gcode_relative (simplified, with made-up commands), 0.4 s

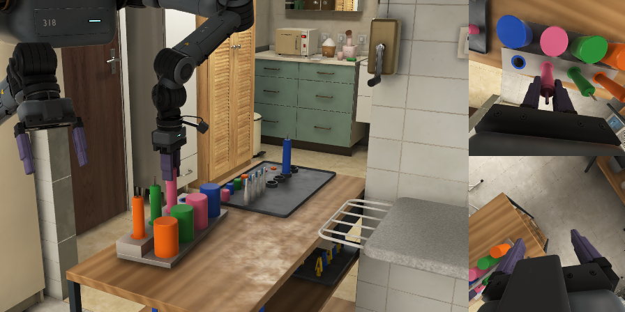R 507 -302 294, 44 -10 -89, -15 -99 3, 94. L 378 82 150, 0 0 -100, 39 -92 0, 27. Camera 1459 -793 619, -67 69 -29, 72 70 1

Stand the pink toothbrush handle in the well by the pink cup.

T2 G91 G1 X-0.2 Y-0.2 Z-20.4 A0.0 B0.0 C0.0 S0.1
